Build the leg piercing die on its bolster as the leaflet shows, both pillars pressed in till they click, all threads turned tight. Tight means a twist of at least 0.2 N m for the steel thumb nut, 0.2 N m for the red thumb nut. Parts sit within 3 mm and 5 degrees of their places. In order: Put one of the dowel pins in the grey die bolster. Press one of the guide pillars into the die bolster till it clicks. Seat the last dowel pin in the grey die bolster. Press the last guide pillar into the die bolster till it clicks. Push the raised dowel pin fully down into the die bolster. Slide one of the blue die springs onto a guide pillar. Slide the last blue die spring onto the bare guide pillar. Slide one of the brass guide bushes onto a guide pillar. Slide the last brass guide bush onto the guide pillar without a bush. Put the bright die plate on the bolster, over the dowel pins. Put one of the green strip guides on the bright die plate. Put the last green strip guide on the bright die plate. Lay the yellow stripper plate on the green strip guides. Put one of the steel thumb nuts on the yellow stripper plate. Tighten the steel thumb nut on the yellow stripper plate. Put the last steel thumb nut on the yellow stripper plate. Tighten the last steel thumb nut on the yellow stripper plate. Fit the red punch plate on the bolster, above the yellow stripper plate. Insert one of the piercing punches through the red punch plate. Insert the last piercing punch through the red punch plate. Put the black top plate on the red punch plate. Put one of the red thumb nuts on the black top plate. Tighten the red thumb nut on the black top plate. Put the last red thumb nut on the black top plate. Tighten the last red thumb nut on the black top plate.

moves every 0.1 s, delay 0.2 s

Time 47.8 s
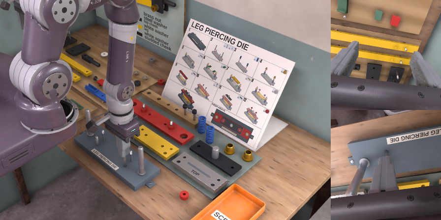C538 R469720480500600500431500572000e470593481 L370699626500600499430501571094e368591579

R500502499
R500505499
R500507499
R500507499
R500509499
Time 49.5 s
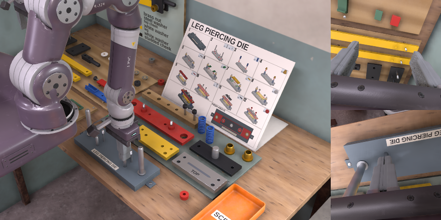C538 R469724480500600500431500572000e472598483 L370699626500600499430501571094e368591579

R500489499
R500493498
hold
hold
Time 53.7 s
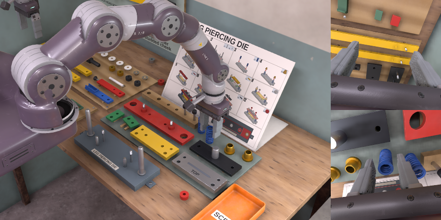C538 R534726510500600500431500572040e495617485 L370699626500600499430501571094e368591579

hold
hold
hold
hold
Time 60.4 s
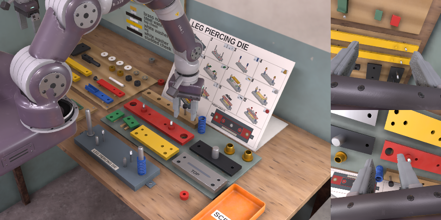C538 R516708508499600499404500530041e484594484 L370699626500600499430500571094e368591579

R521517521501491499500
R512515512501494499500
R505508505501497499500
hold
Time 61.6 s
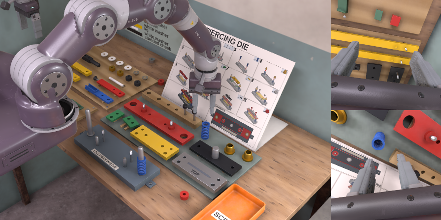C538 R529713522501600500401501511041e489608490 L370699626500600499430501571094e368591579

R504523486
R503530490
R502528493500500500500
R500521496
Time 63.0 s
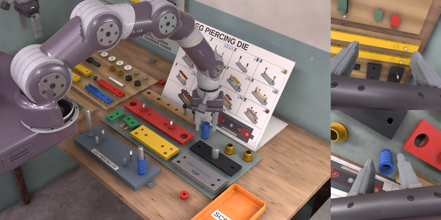C538 R531726515500600500401500511041e493617488 L370699626500600499430501571094e368591579

hold
hold
R500488499
R499476499
R493470499
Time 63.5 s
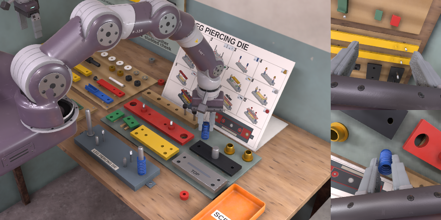C538 R531726515500600500401500511024e493617488 L370699626500600499430501571094e368591579

R484469499
R471469499
R460471499
R455474499
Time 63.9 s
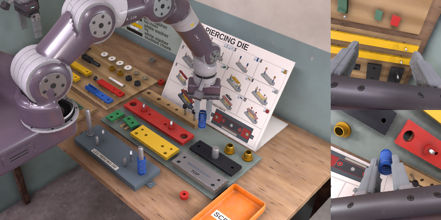C538 R527713515501600500401501511024e490606487 L370699626500600499430501571094e368591579

R453477499
R451480499
R451482498
R451483498
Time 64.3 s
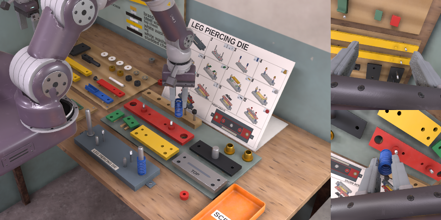C538 R507702516501600500401501511024e478590487 L370699626500600499430501571094e368591579

R450484498
R449486499
R449487499
R449488498
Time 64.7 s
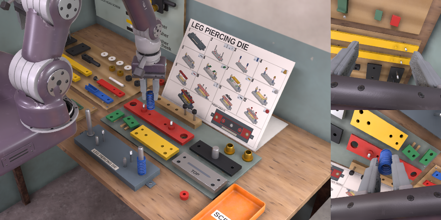C538 R485695516501600500401501511024e464580487 L370699626500600499430501571094e368591579

R449490498
R449492499
R449494498
R450498498
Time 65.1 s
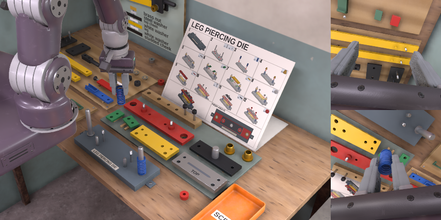C538 R462691516501600500401501511024e451573486 L370699626500600499430501571094e368591579

R454503499
R466509499
R480512498
R491508499
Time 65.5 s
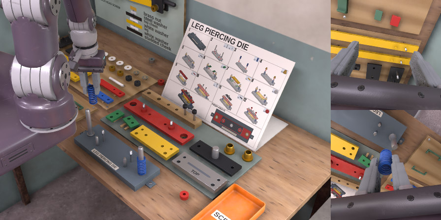C538 R442691516501600500401501510024e438571486 L370699626500600499430501571094e368591579

R498503499
hold
hold
hold
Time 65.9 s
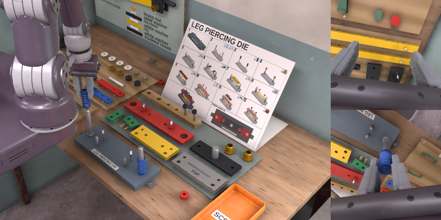C538 R438694516500600500401500511024e436573488 L370699626500600499430501571094e369591579

hold
R499505499
R499510499
R500510499
R500509499
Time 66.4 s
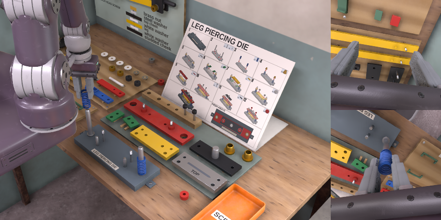C538 R438695516500600500401500511024e436574489 L370699626500600499430501571094e368591579

R500516498
R500524498
R500529499
R500532499
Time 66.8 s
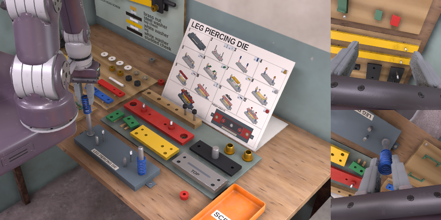C538 R438701517500600500401500511024e436578493 L370699626500600499430501571094e368591579

R500532499
R500529499
R500521498
R500513498
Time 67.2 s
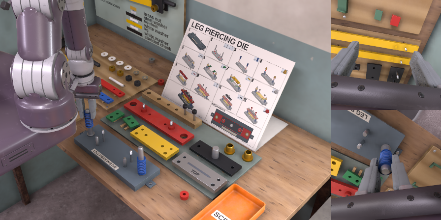C538 R438716517500600499401500511024e437590502 L370700626500600499430501571094e368591579

R500506498
hold
hold
hold
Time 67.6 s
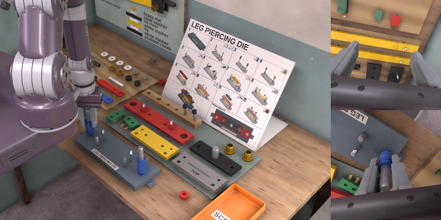C538 R438722517500600500401500511024e437596505 L370699626500600499430501571094e368591579

R500501499500500500512
hold
hold
hold
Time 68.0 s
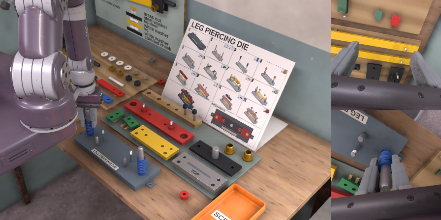C538 R438722517500600500401500511029e437597505 L370699626500600499430501571094e369591579

hold
hold
hold
R500487499501500500504
R501474499
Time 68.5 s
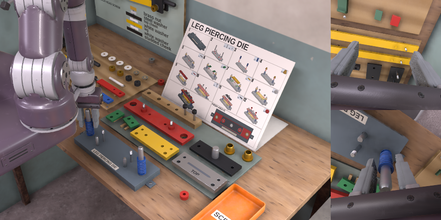C538 R438723517500600500401500511036e437597505 L370699626500600499430501571094e368591579

R501462499
R503453498
R510450496
R519453495499500500500
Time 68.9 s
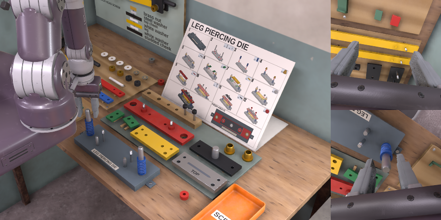C538 R439710517500600501401500511040e437588500 L370699626500600499430501571094e368591579

R531461493
R541470490
R547480489
R550488489
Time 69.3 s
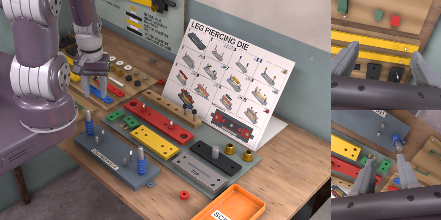C538 R449691514500600501401499511040e441572486 L370699626500600499430501571094e368591579

R552495488
R552500487
R552504488
R552507488
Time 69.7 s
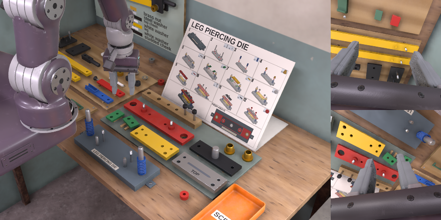C538 R471687510499600501401499510040e452569480 L370699626500600499430501571094e368591579

R552510488
R552512487
R551514488
R551515488
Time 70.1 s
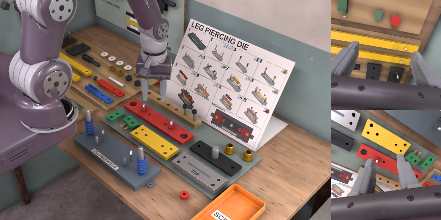C538 R494690505499600500401499511040e465574478 L370699626500600499430501571094e368591579

R550517488
R550518488
R549520488
R549521489
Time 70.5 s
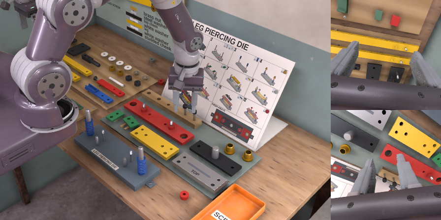C538 R516697500499600500401499510040e479583477 L370699626500600499430501571094e368591579

R548522489
R547523489
R546525489
R545527489
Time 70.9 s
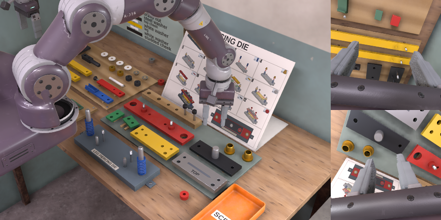C538 R537707495499600500401499510040e493597475 L370699626500600499430501571094e368591579

R542529490
R537530491
R526527493
R514521496
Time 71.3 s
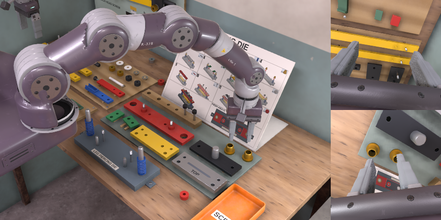C538 R556719491499600500401499510040e503617472 L370699626500600499430500571094e368591579

R506511498
R501504499
hold
hold
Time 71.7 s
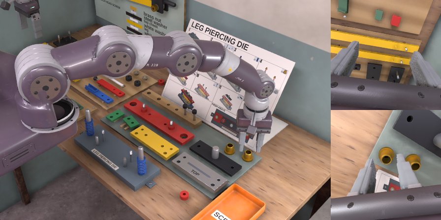C538 R562726490500600500401500510040e506632470 L370699626500600499430500571094e368591579

R500507500
R499516500
R499517499
R500511499
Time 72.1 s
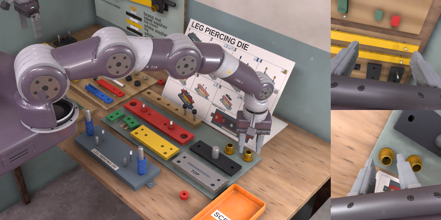C538 R562729490500600500401500510040e506634470 L370699626500600499430501571094e368591579

R499505499
hold
R499499499
hold
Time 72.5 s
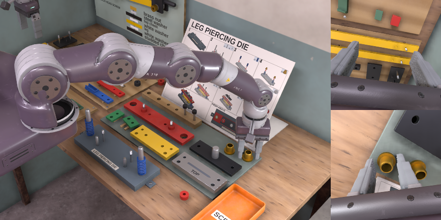C538 R562733490500600500401500510040e506640470 L370699626500600499430500571094e368591579

hold
hold
hold
R499498499
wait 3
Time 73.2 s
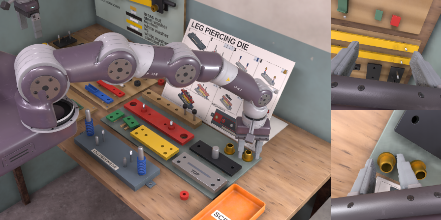C538 R562733490500600500401500510040e506640470 L370699626500600499430500571094e368591579

R499499499500500500460
hold
hold
hold
hold
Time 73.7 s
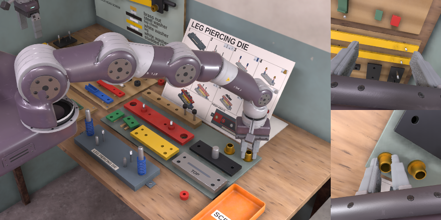C538 R562733490500600500401500510022e506640470 L370699626500600499430500571094e368591579

hold
R499488499
R498476499
R493469498
R484468496
R472468493
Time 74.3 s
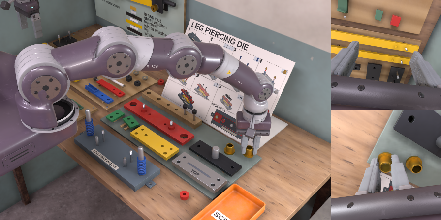C538 R561727490501600500401501511022e506634470 L370699626500600499430500571094e368591579

R461471490500500501500
R455475489
R452478488
R451481488
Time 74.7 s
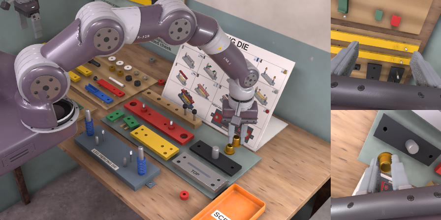C538 R548714487501600500401501510022e502611470 L370699626500600499430501571094e368591579

R451483488
R451485488
R451486488
R451487488
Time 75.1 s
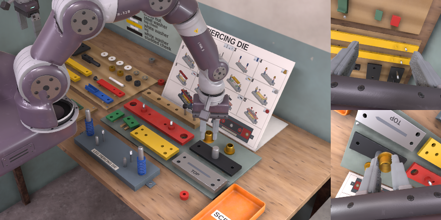C538 R527706482501600500401501511022e492593468 L370699626500600499430501571094e368591579

R450488488
R450489487
R451491487
R452494488
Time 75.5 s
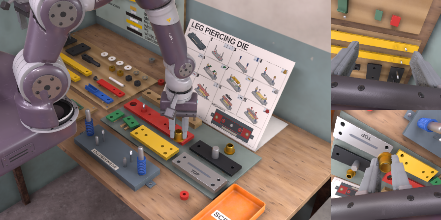C538 R505701477501600500401501511022e480581466 L370699626500600499430501571094e368591579

R455497489
R466501491
R478505494
R489504496
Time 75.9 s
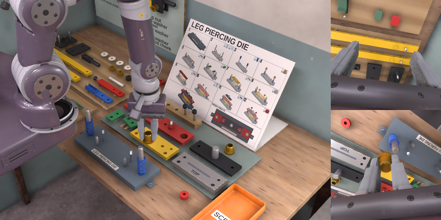C538 R485699473501600500401501511022e470575465 L370699626500600499430501571094e368591579

hold
hold
hold
R500505499e501506500
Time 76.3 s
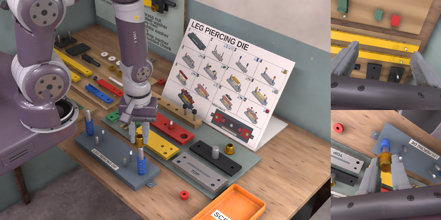C538 R481701472500600500401500511022e469575465 L370699626500600499430501571094e368591579

R500511499e502511501 Le500502499
R500511499e503511501 Le500501501
R500509499
R500511499
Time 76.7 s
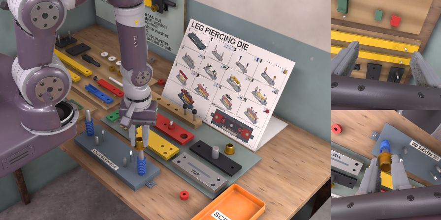C538 R481704472500600500401500511022e469578465 L370699626500600499430500571094e368592579

R500514499
R500515499
R499515498
R500513499
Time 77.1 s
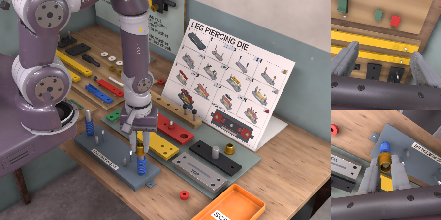C538 R481710472500600500401500511022e472583467 L370699626500600499430501571094e368591579

R500509499
R500504499
R499501498
Re488502492
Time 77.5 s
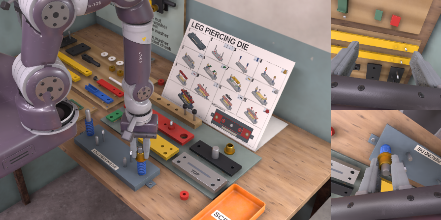C538 R482715472500600500401500511022e475588469 L370699626500600499430501571094e368591579

Re489502492
Re492501495
Re495501496
Re495501496
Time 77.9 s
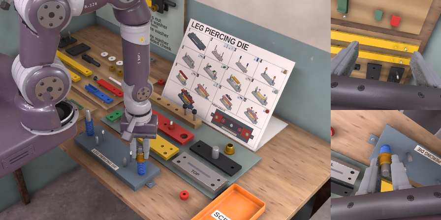C538 R481715472500600500401500511022e474589468 L370699626500600499430501571094e368591579

R500500499500500500512e495502497 Le500500501
hold
hold
hold
R500500499
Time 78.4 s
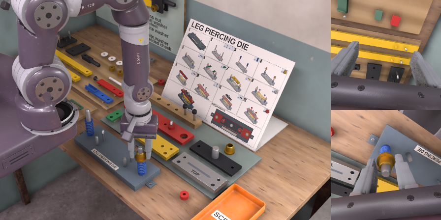C538 R481715472500600500401500511034e473589467 L370699626500600499430501571094e368591579

hold
hold
R500487499500500500505e499488499 Le500499500
R501473499e497474498 Le500500500
R504461500500501500500
